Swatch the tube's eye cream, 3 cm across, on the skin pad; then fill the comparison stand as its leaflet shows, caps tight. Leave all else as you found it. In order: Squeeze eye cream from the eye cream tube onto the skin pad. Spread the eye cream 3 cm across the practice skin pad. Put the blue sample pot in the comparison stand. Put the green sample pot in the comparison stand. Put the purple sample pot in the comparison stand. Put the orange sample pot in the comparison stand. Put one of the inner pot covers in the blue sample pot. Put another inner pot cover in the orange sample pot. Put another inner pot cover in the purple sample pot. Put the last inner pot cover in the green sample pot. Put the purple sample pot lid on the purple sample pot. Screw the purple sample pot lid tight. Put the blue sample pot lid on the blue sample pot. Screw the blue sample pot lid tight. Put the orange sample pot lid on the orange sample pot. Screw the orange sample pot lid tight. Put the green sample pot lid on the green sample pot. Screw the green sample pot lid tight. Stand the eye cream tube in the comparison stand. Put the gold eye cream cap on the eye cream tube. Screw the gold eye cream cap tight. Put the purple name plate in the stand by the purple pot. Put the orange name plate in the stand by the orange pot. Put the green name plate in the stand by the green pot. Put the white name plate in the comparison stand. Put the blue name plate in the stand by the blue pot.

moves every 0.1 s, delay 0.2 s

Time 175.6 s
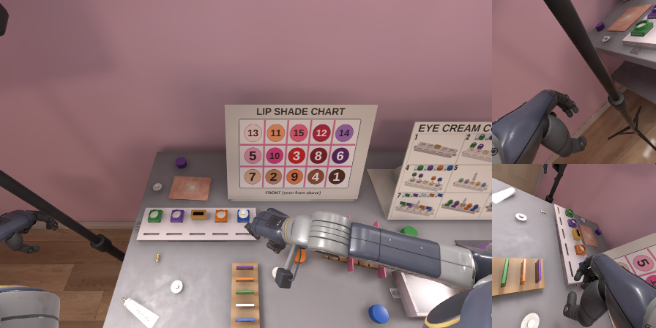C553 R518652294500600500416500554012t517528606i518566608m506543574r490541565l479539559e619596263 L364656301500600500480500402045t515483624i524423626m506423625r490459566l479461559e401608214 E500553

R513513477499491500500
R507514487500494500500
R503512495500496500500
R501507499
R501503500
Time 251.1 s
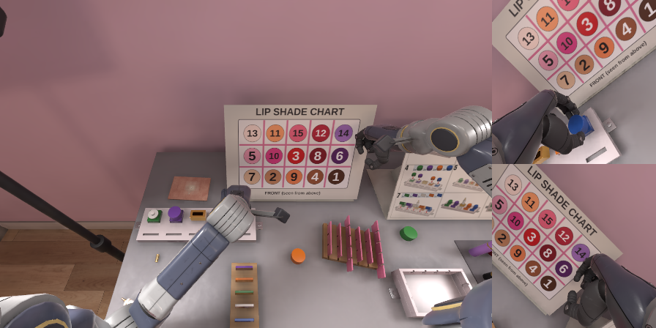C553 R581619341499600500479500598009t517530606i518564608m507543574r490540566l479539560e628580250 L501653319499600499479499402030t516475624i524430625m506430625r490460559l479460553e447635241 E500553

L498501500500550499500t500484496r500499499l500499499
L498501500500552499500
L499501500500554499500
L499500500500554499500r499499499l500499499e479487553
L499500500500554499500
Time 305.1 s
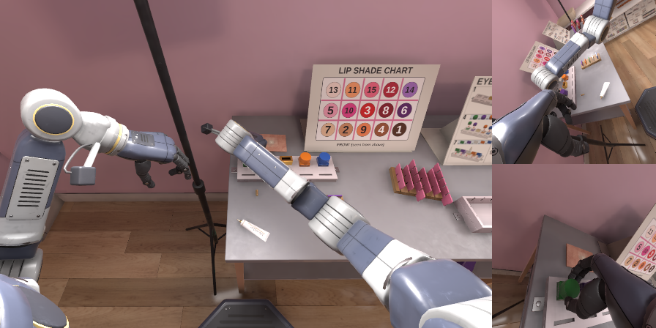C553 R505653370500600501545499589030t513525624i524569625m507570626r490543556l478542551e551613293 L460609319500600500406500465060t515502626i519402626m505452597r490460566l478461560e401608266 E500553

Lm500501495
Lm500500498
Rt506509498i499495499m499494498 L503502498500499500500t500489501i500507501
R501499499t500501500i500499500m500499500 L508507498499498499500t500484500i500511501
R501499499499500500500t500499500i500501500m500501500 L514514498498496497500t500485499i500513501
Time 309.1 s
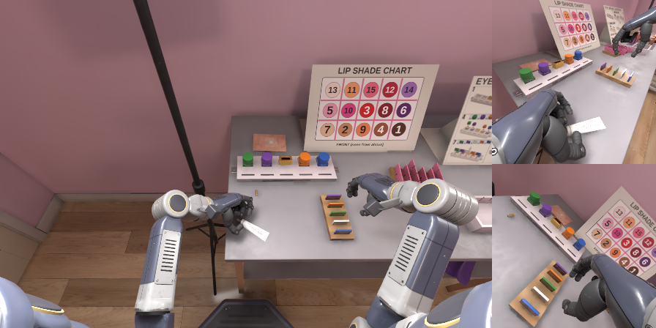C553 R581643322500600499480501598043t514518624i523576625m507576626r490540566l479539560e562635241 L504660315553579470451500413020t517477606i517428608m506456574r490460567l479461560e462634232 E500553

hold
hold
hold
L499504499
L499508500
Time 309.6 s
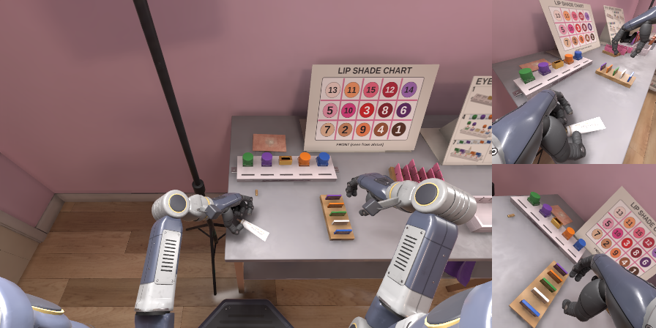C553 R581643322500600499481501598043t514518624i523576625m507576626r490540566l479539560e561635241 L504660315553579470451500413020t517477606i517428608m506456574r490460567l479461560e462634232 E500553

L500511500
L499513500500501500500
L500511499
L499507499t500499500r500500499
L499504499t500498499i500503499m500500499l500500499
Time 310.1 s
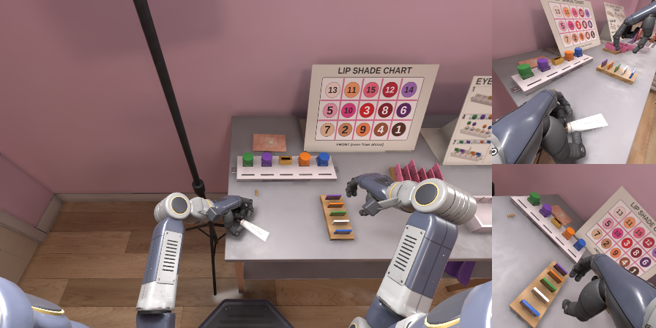C553 R581643322500600499481501598043t514518624i523576625m507576626r490540566l479539560e561635241 L504665315553579469450500413020t517477606i517428608m506456574r490460567l479461560e462634232 E500553

Lt500498500i500503500m500501500
Lm500500499
Lt500497500i500502500m500500497r500500497l501499498
Lt501496499i501503499m500500497l501500497
Lt501496499i501503499m500500497r500500497l501500497
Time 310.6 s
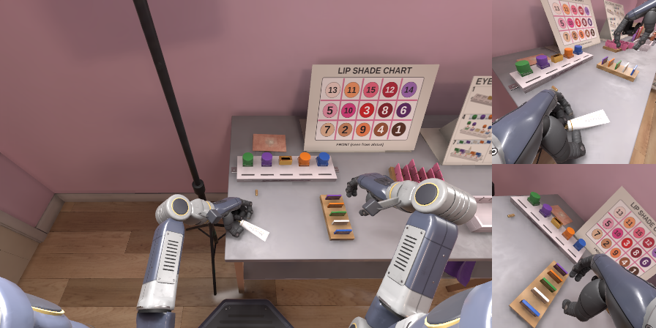C553 R581643322500600499481501598043t514518624i523576625m507576626r490540566l479539560e561635241 L504667315553579470450500413017t517476606i517431608m506457574r490460566l478461559e462634232 E500553

Lt500497499i500503499m500500497r500500497l500500498
Lt500497500m500500497r500500497l500500498
L500500499i500502500m500500497r500500497l500499498
Lt500498500i500502500m500500497r500500497l501499498
Lt500498500i500503500m500500497r500499498l501499498
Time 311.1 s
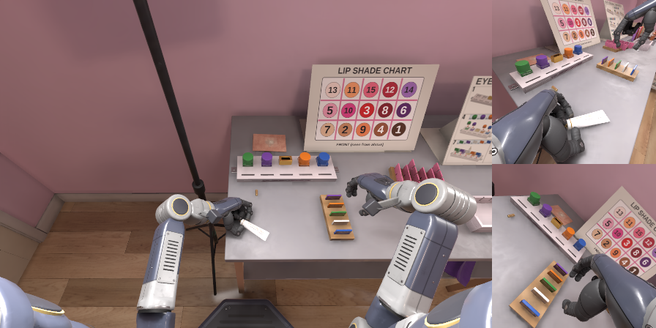C553 R581643322500600499481501598043t514518624i523576625m507576626r490540566l479539560e561635241 L504667315553579469450500413009t517470605i518435606m506456568r490460561l479461555e462634232 E500553

Lt500498500m500500497r500499498l500499498
Lm500499498r500499499
Li500501500m500499501r500498500l500500501
Lm500500502r500499501
Lm500500503r500499502
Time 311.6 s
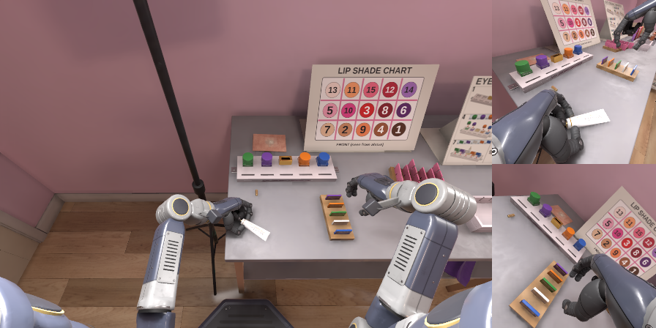C553 R581643322500600499481501598043t514518624i523576625m507576626r490540566l479539560e561635241 L504667315553579469450500413007t517469606i518437607m506456564r490459558l479459552e462634232 E500553

Li500502500
Ll500500501
hold
L499496499t500498499
L500491499501500500500i500502499e503500500
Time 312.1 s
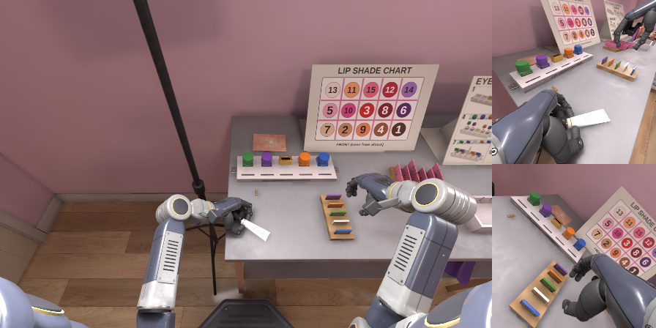C553 R581643322500600499481501598043t514518624i523576625m507576626r490540566l479539560e561635241 L504667315553579469450500413007t517469606i518437607m506456567r490458560l479459554e462634232 E500553

L502484501504501500500e501500501
L503477503508502501500e494501502
L504472505512504502500e487502504
L505469507514506503500e474503508
L505470509516506504500e449503516
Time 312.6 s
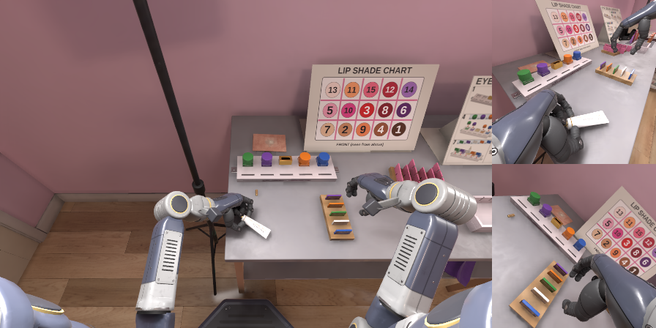C553 R581643322500600499481501598043t514518624i523576625m507576626r490540566l479539560e561635241 L505659316551582475448506415007t517468606i518437607m506456567r490458560l478459554e460634233 E500553

L507474510517506504500e440499523
L510476511517507504500e450495529
L510478513517507504500t501497499i501503499e465493530
L512482515516507505500m500500499r499500499l500500499e476492530
L512485515516507506500t501496499i501504499e483491530
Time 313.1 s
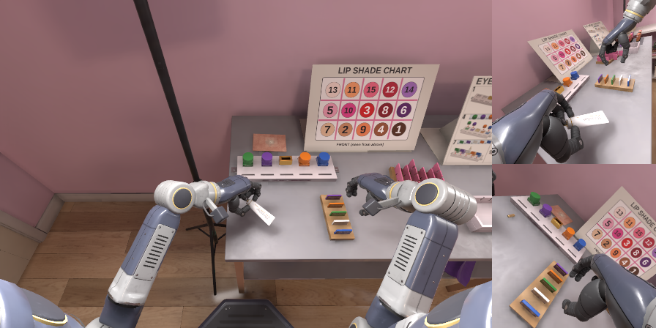C553 R581643322500600499481501598043t514518624i523576625m507576626r490540566l479539560e562635241 L509644323541591496436526427007t517468606i518437607m506456567r490458560l478459554e434633246 E500553

L512489516516507506500m500500498r500500498l500500498e487490529
L512491517516507506500i500504498m500500498r500499498
L512493517516508507500t500495498m500500498r500499498
R500499499 L512495517516508507500l500499499
L513497517516507508500
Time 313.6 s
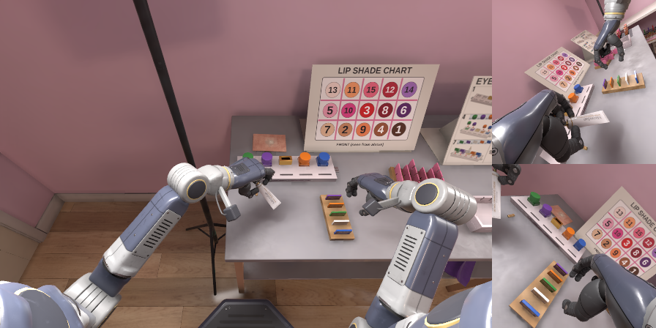C553 R581643322500600499481501598043t514518624i523576625m507576626r490540566l479539560e561635240 L515638333531593519423536447007t518468606i518438608m506456565r490458558l478459553e426627263 E500553

L513499517515507509500
L513499517515507509500
L512500518515507509500
L513500518515507509500
L514500518514506510500
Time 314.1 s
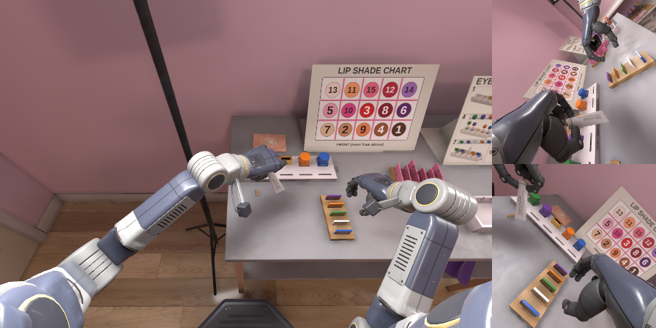C553 R581643322500600499481501598043t514518624i523576625m507576626r490540566l479539560e561635240 L522637344519589542411534470007t517468606i518437608m506456564r490457557l478458552e427621277 E500553

L514500520514506511500
L514500521514506511500
L515500522514506511500
L516500523513506511500
L516500524511505511500
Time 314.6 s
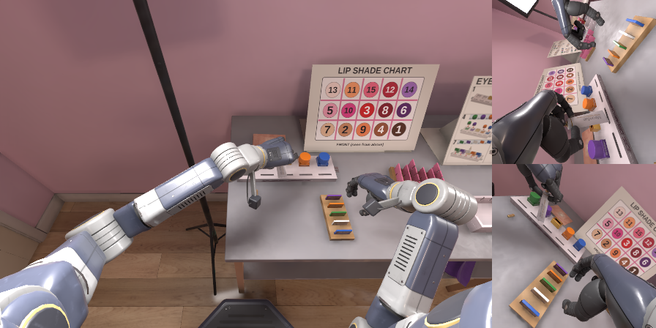C553 R581643322500600499481501598043t514518624i523576625m507576626r490540566l479539560e561635240 L530637357508578562403519488007t517468606i518437608m506456564r490457557l478458552e433613290 E500553

L515500522510504509500
L512500518507503506500
L508500512505502504500
L504499506t501496498
L500499501501500501500
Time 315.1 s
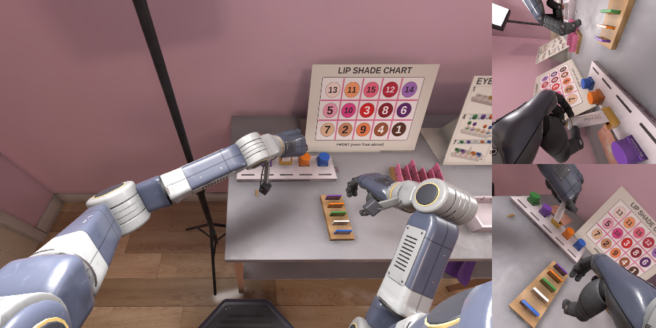C553 R581643322500600499481501598043t514518624i523576625m507576626r490540566l479539560e561635240 L537637370501567575400503498007t517468606i518437608m506456564r490457557l478458552e442605299 E500553

Lt500497499i500503499m500500501r500501501l501501501
Lm500500502r500501502l501501502
Lm500500503
Lr500500502
L500499500499500501500
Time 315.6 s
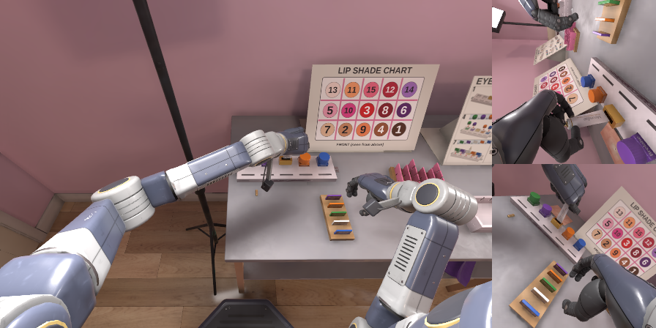C553 R581643322500600499481501598043t514518624i523576625m507576626r490540566l479539560e561635240 L538637371500565576400502499007t517468606i518437608m506456566r490458559l478459553e442605300 E500553

L501498502497499504500
L502498504496499507500
L503497505497499507500e513481514
L504499503498499508500
L504501500499500508500
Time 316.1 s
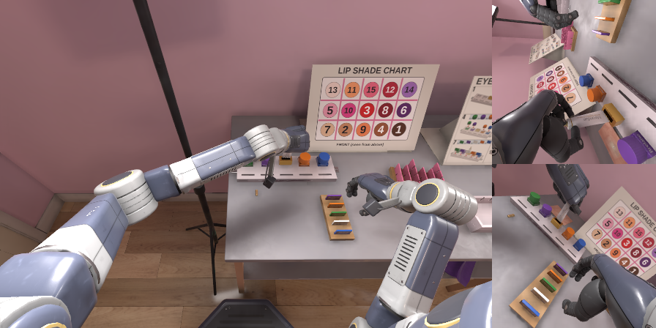C553 R581643322500600499481501598043t514518624i523576625m507576626r490540566l479539560e561635240 L539637372495568573400494498007t517468606i518437608m506456567r490458560l479459554e446599304 E500553

L503502499500500507500
L501504499500500504500
L500504499
L502502499
L502500499500500499500
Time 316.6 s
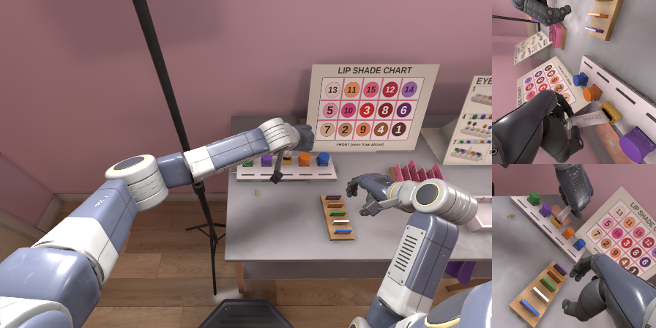C553 R581643322500600499481501598043t514518624i523576625m507576626r490540566l479539560e561635240 L540639373486568572401483497007t517468606i518437608m506456567r490458560l479459554e451596306 E500553

L499499499500500495500
L494500499500500491500
L492501499500500491500
L493502499500500493500
L494503499500500494500
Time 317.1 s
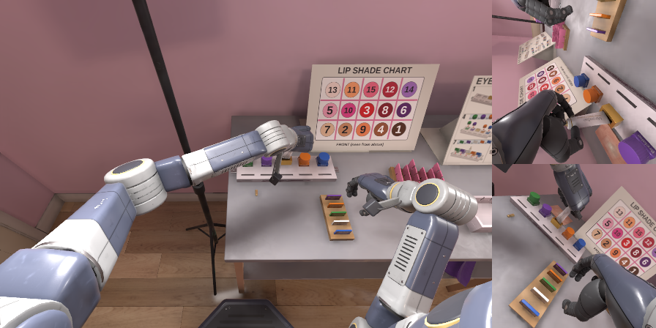C553 R581643322500600499481501598043t514518624i523576625m507576626r490540566l479539560e561635240 L540639373492570571400492497007t517468606i518437608m506456567r490458560l479459554e447599304 E500553

L496503499500500496500
L499504498
L499505499
L499505499
L499505499
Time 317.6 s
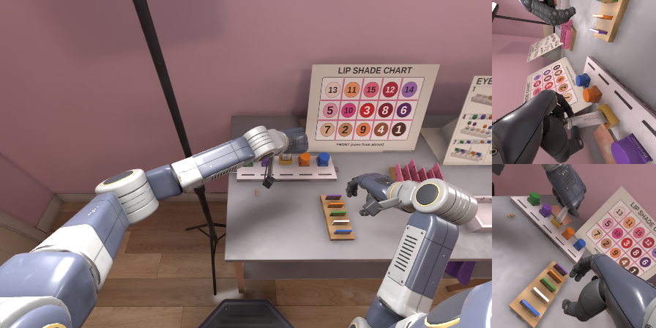C553 R581643322500600499481501598043t514518624i523576625m507576626r490540566l479539560e561635240 L538642373498570571400499498007t517468606i518438608m506456567r490458560l479459554e445602302 E500553

L499505499
L499505499
L499505499
L499505499
L499504499
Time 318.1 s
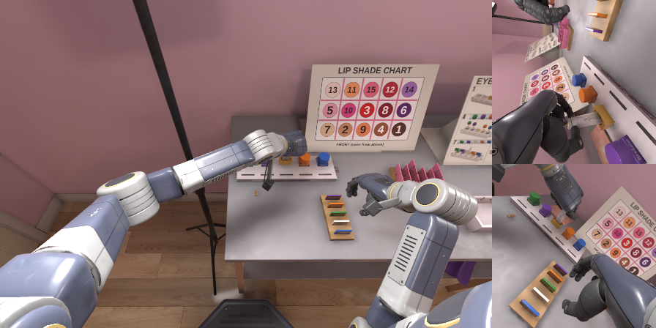C553 R581643322500600499481501598043t514518624i523576625m507576626r490540566l479539560e561635240 L538645373497570571400499498007t517468606i518438608m506456567r490458560l479459554e445603301 E500553

L499504499
L499503499
hold
hold
L500499499500499500500t500499499i500502499l500500501
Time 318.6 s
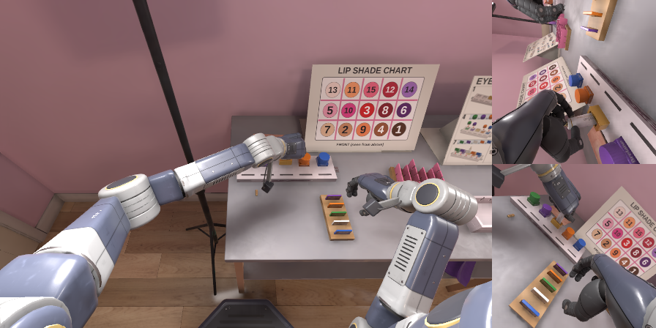C553 R581643322500600499481501598043t514518624i523576625m507576626r490540566l479539560e561635240 L538647373497570571400499498007t517468606i518437608m506456567r490458560l479459554e445604301 E500553

Lt500499500i500501500l500500501
Lt500501500i500499500l500500499
L499499499t500503501i500497500l500500499
Lt500504500i500496500
L499498499t500506500i499493500m500500501r500500501l500500501
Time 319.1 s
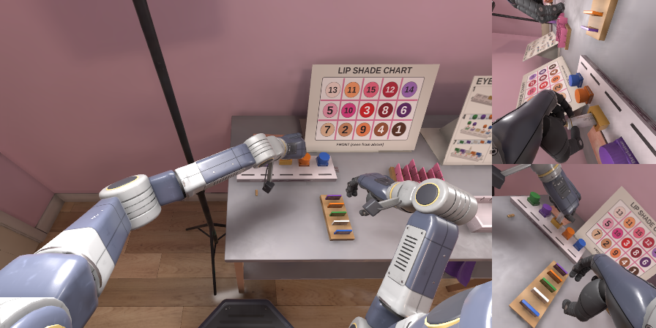C553 R581643322500600499481501598043t514518624i523576625m507576626r490540566l479539560e561635240 L538647373497570571400499497008t517469607i518437608m506456567r490458560l478459554e446604301 E500553

L499493499t500506500m500501504r500500502l501501503
L499487499t500504500m500501505
L500481499m500501505r500500502l501501504
L499478499m500500503r500500502l500501503
L499480499r500500502l500500502
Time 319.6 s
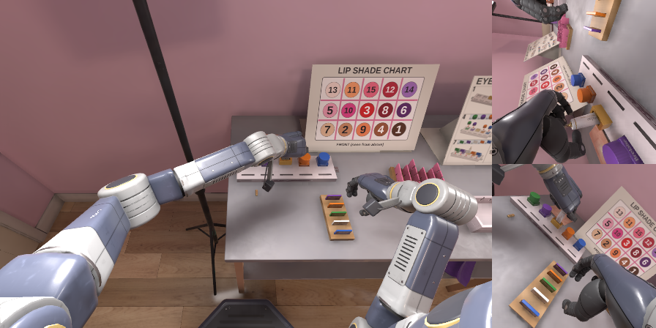C553 R581643322500600499481501598043t514518624i523576625m507576626r490540566l479539560e561635240 L538642373497570571400499497018t517477607i517430608m506457572r490458562l479460557e445603302 E500553

L499486500r500500502l500500501e497491506
L499492499m500500501r500501501e498494504
L499497499r500501501
Lr500501501
hold
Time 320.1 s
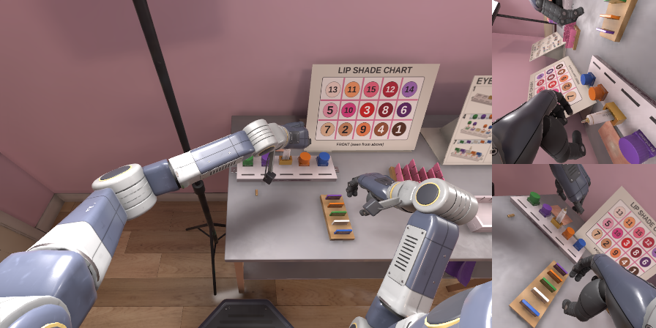C553 R581643322500600499481501598043t514518624i523576625m507576626r490540566l479539560e561635240 L538636373497570571400499497018t517477607i517430608m506457574r490459565l479461559e444600304 E500553

L499499498t500496500i500504500
L496495495499501500500t501495500i501505500
L491492490497501500500i501505500
L484492481493500500500
L478494474489500500500
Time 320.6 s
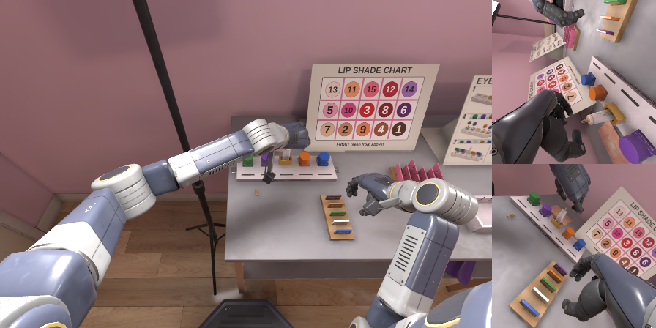C553 R581643322500600499481501598043t514518624i523576625m507576626r490540566l479539560e561635240 L537635372497571571400499498013t517473607i517433608m506457574r490460566l479461559e442599303 E500553

L474495469486500499500t499503500i500501500
L472497467483500499500t499500499i500504499m500500498r500500499l500500499
L472501468481500500500t500501500i500501500m500499500r500500501l500500501
L473506470481501500500t500497499i500503499m500500499r500500499l500500499e480501492
L476514473481501500500t501498500i500498500m500500501r500500501l500500501e484503491
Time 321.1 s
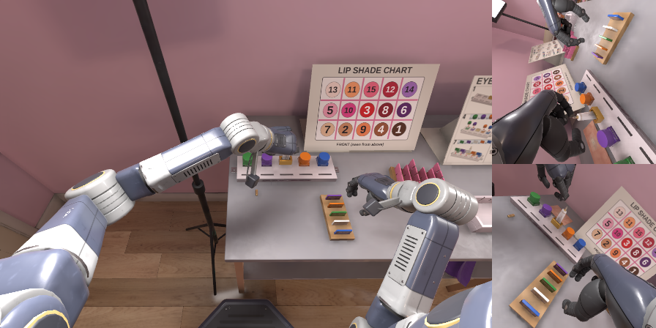C553 R581643322500600499481501598043t514518624i523576625m507576626r490540566l479539560e562635240 L524633356499586551400500498011t517473606i518437607m506457573r490460565l478461559e429601299 E500553

L480522477481500500500t500498500
L485532483481500500500
L489539489482500500500
L494540495485500500500
L498535499489501500500
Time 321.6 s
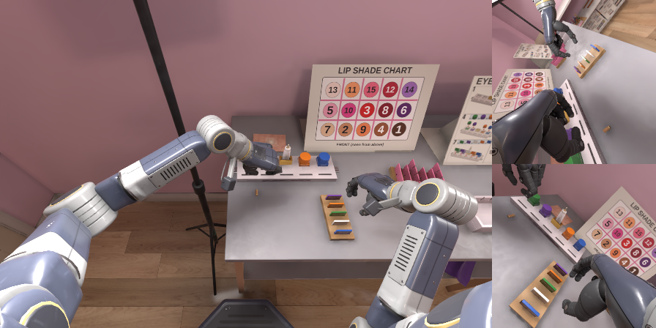C553 R581643322500600499481501598043t514518624i523576625m507576626r490540566l479539560e562635240 L514646343499598518400500499009t518470606i518435607m506457574r490460566l478461560e425606293 E500553

L500526500493501500500
L500517500496500500500
L499509499
Le499498502
hold
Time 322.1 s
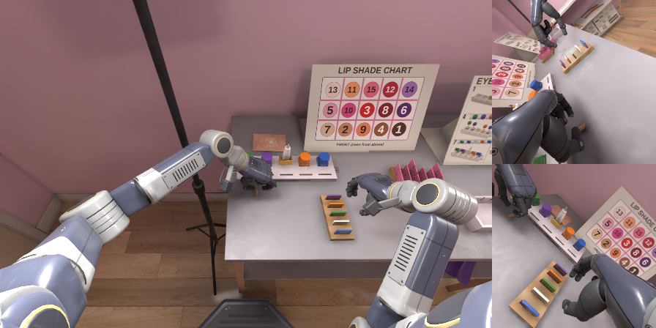C553 R581643322500600499481501598043t514518624i523576625m507576626r490540566l479539560e561635240 L513661342500600502400500500009t517470606i518435607m506457574r490460566l478461560e429609293 E500553

hold
L500503500
L500508500
L500511499
L500512499
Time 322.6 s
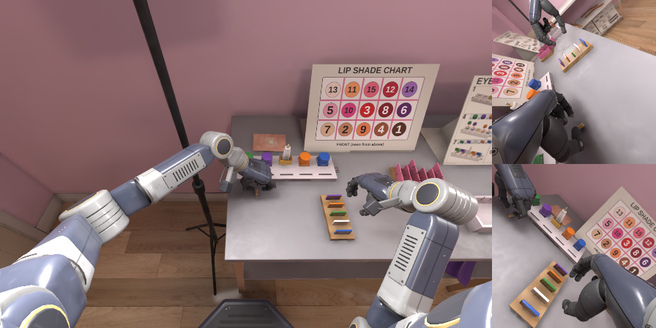C553 R581643322500600499481501598043t514518624i523576625m507576626r490540566l479539560e562635240 L513662342500600503400500500009t517470606i518435607m506457574r490460566l478461560e429609293 E500553

L500509499
L499506499t500498500i500503500
L499504499t500498499i500502499m500500499r500500499l501500499
L500502499t500498500i500502500m500500501r500501500l501500500
Lm500500499r500500499
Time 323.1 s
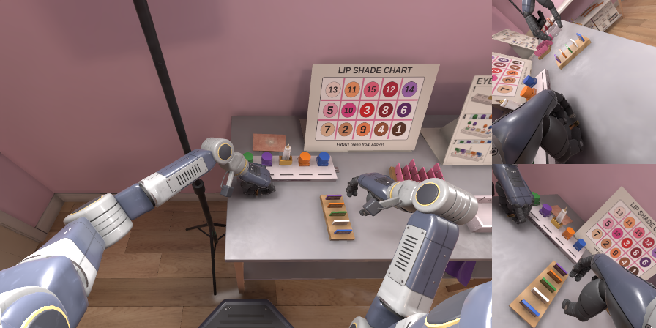C553 R581643322500600499481501598043t514518624i523576625m507576626r490540566l479539560e562635240 L513668342500600503400500500008t518470606i518436608m506457574r490460566l478461560e431610292 E500553

Lm500500501r500500501
Lt500499499i500502499m500500499r500500499l500500499
Lt500497499i500504499m500500497r500500497l500500497
Lt500497499
Li500503499m500500497r500500497l501500497
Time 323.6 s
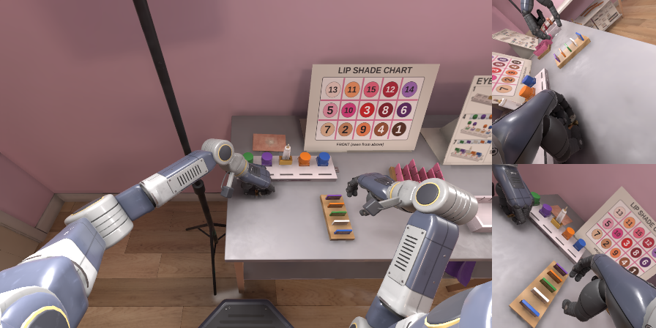C553 R581643322500600499481501598043t514518624i523576625m507576626r490540566l479539560e562635240 L513668342500600503400500500005t517468606i518438607m506457574r490460565l479461559e431610292 E500553

Lt500497501i500504501m500500503r500500503l500500502
Ll500500503
Lt500498501i500503501
Lt500498500i501504500
Lt500501499i500501499
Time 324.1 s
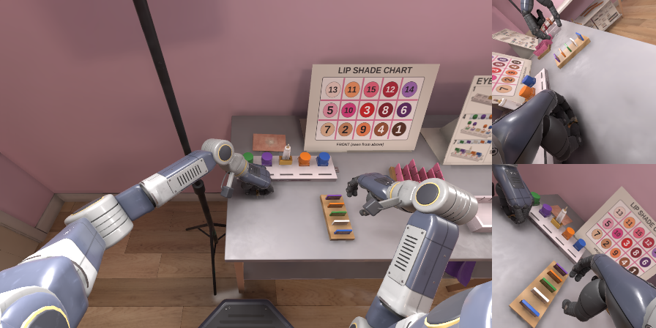C553 R581643322500600499481501598043t514518624i523576625m507576626r490540566l479539560e562635240 L513668342500600503400500500000t518464606i518443608m506457573r490460566l479461559e431610292 E500553

Lt500498498i500503498m500500498r500500497l500500498
Lm500500497
Lt501497499i501503499m500500497r500500497l501500497
Lm500500497r500500497l501499497
Lm500500497r500500497
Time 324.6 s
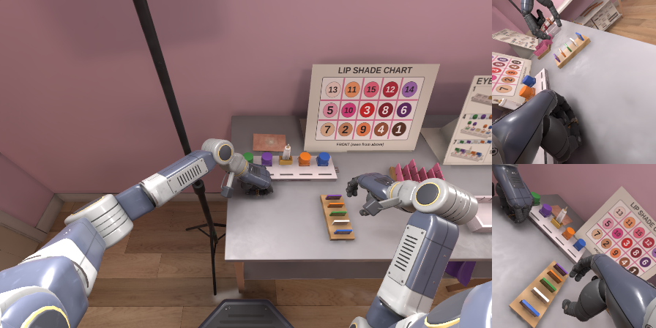C553 R581643322500600499481501598043t514518624i523576625m507576626r490540566l479539560e562635240 L513668342500600503400500500000t517464606i519444607m506457572r490460564l479461558e431610292 E500553

Lt500497499i500503499m500500497r500500497l500500498
Lm500500497r500500497l500500498
L499497499m500500497r500499498l500500498
L499495499
L500492500
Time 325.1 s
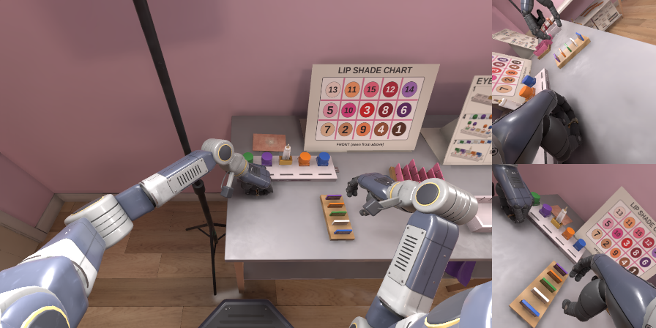C553 R581643322500600499481501598043t514518624i523576625m507576626r490540566l479539560e562635240 L513668342500600503400500500000t518463606i519445608m507457567r490460559l479460554e431610292 E500553

L500489500500499499500i501504498m500499498r499499499l500499499
L500487501499497497500
L501486502499494494500
L502484502499491491500
L502481503499489489500
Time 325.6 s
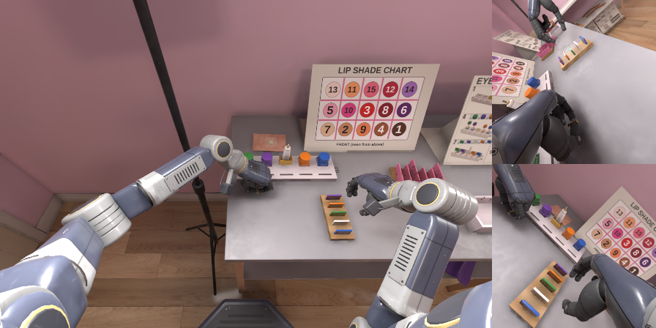C553 R581643322500600499481501598043t514518624i523576625m507576626r490540566l479539560e562635240 L513663343503600502400503497000t518463606i519445608m507456564r490459558l478459552e429610291 E500553

L501481503498488487500e491508486
L501482503498487486500
L501484504497487487500
L502485504496487487500
L503486503495488486500
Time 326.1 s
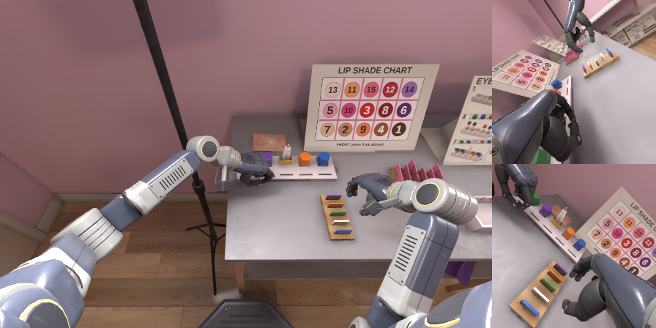C553 R581643322500600499481501598043t514518624i523576625m507576626r490540566l479539560e562635240 L515653345525597502407525474000t518463606i519445608m507456564r490458558l478459552e425616283 E500553

L502487504495488486500
L503488505495488487500
L503489505494488487500
L504490505493488487500
L504490505492489487500
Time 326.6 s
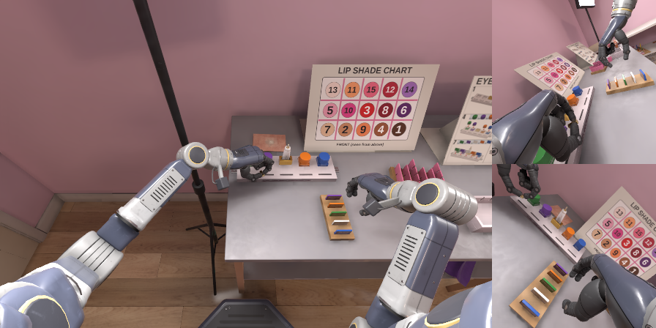C553 R581643322500600499481501598043t514518624i523576625m507576626r490540566l479539560e562635240 L518645348549587502424543451000t518463606i519445608m507456564r490458558l478459552e427622274 E500553

L505491505492490486500
L505492506492490486500
L505493507491490487500
L506493507490490487500
L507494507490491487500
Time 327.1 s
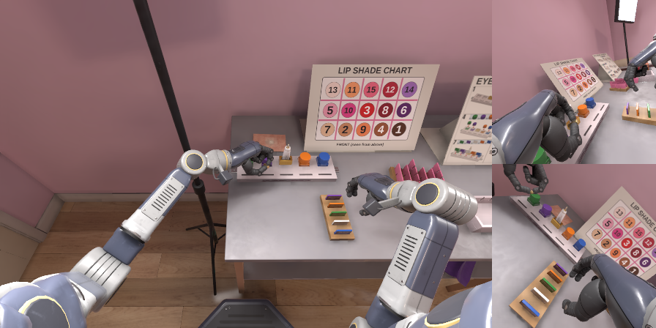C553 R581643322500600499481501598043t514518624i523576625m507576626r490540566l479539560e562635240 L521640352569572501449550430000t518463606i519445608m507456564r490458558l478459552e431626269 E500553

L507494507490492487500e506502500
L506495508489492486500e506501501
L507496508489493486500
L508497508489493487500
L508498509488494487500
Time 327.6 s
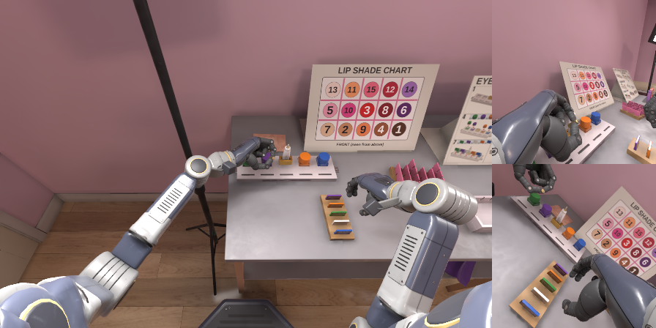C553 R581643322500600499481501598043t514518624i523576625m507576626r490540566l479539560e562635240 L525636357585552501474543414000t518463606i519445608m507456564r490458558l478459552e435628268 E500553

L509498510488495487500
L509498510488495487500
L510500510487495487500
L511500511487496487500
L511500512487497487500
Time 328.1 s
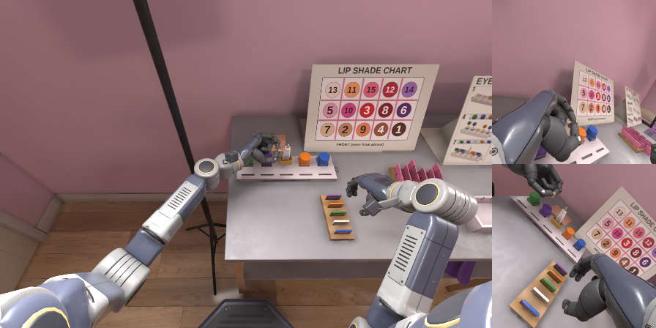C553 R581643322500600499481501598043t514518624i523576625m507576626r490540566l479539560e561635240 L531635362596529501493526404000t518463606i519445608m507456564r490458558l478459552e441628271 E500553

L512501513487498487500
L512501512489499488500
L511500511491499490500
L509500509493499493500
L507500506495499496500
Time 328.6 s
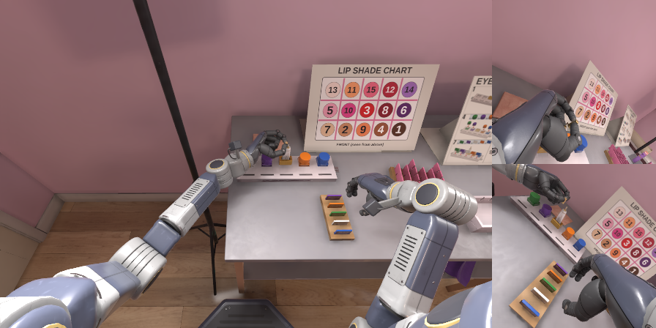C553 R581643322500600499481501598043t514518624i523576625m507576626r490540566l479539560e561635240 L538635370600505500500503400000t518463606i519445608m507456564r490458558l478459552e450626277 E500553

L503501503497500498500
L500501500
L498501499
L499501499
hold
